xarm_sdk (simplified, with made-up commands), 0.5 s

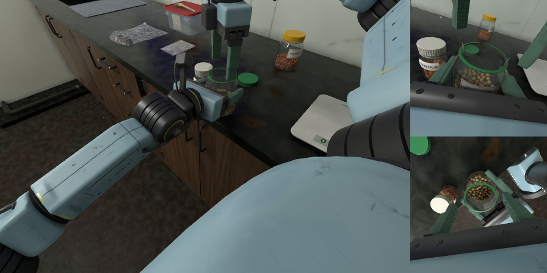R 343 -378 152, 0 -1 -100, -88 48 0, 88. L 342 -385 88, 12 -97 -20, -99 -13 0, 78. Camera 77 -56 363, 48 -48 -74, -71 -71 0
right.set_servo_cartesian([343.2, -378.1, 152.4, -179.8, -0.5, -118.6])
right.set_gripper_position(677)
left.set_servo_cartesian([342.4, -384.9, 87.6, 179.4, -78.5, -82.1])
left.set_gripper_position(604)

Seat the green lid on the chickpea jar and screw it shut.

right.set_servo_cartesian([367.7, -467.2, 171.4, -179.8, -0.3, -100.7])
left.set_servo_cartesian([342.4, -384.7, 87.7, 179.3, -78.6, -82.0])
left.set_gripper_position(527)
